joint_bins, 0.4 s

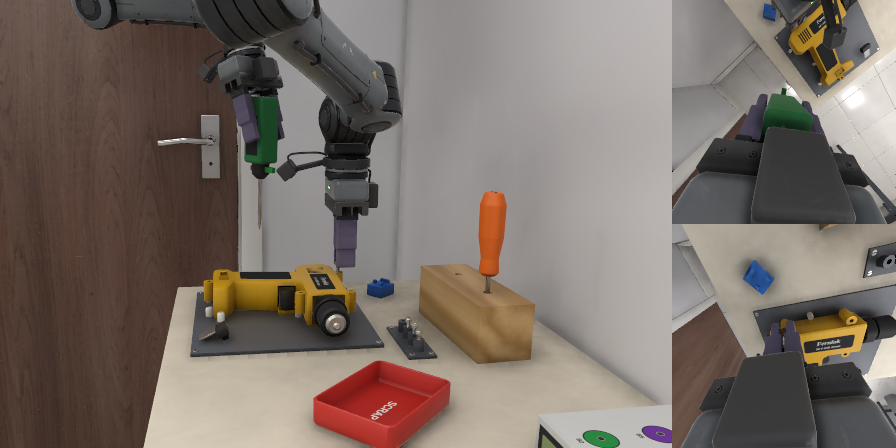R joints 18 4 -59 69 -49 -67 105, 309 32 63, 0 0 -100, 0 -100 0, 8. L joints -34 38 -11 137 -60 -58 48, 197 172 240, 20 -26 -95, -76 -65 1, 46. Torso joints 703. Base. Camera 126 -878 297, 18 96 -19, 98 -18 2

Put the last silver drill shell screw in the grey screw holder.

124 128 137 137 117 119 132 0 128 128 128 128 128 128 128 100 128 128 128 128
